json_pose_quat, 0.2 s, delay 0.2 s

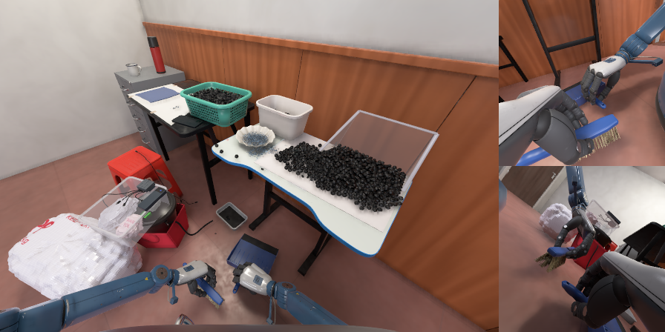R 506 50 53, 29 43 -85, 39 76 52, 21, tips 22 44 176, 30 85 178, 5 87 178, -18 86 173, -39 84 155. L 466 200 97, -19 -33 -92, -75 66 -8, 30, tips 22 -37 177, 29 -89 178, 6 -88 178, -18 -86 172, -39 -85 155. Head 0 40. Camera 139 2 1159, 76 0 -65, 0 -100 0
{"right": {"position": [0.506, 0.050, 0.053], "rotation": [0.092, 0.232, 0.934, 0.254], "gripper": 0.021, "thumb": [0.022, 0.044, 0.176], "index": [0.030, 0.085, 0.178], "middle": [0.005, 0.087, 0.178], "ring": [-0.018, 0.086, 0.173], "little": [-0.039, 0.084, 0.155]}, "left": {"position": [0.466, 0.200, 0.097], "rotation": [0.158, 0.398, -0.897, 0.113], "gripper": 0.030, "thumb": [0.022, -0.037, 0.177], "index": [0.029, -0.089, 0.178], "middle": [0.006, -0.088, 0.178], "ring": [-0.018, -0.086, 0.172], "little": [-0.039, -0.085, 0.155]}, "head": [0.000, 0.699]}

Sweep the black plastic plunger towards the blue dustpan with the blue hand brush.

{"right": {"position": [0.480, 0.029, 0.056], "rotation": [0.072, 0.174, 0.946, 0.264], "gripper": 0.006, "thumb": [0.024, 0.075, 0.165], "index": [0.029, 0.068, 0.172], "middle": [0.006, 0.079, 0.174], "ring": [-0.018, 0.082, 0.172]}, "left": {"position": [0.525, 0.224, 0.113], "rotation": [0.134, 0.546, -0.815, 0.137], "gripper": 0.015, "thumb": [0.022, -0.071, 0.166], "index": [0.029, -0.069, 0.171], "middle": [0.006, -0.079, 0.174], "ring": [-0.017, -0.083, 0.171], "little": [-0.039, -0.084, 0.155]}}
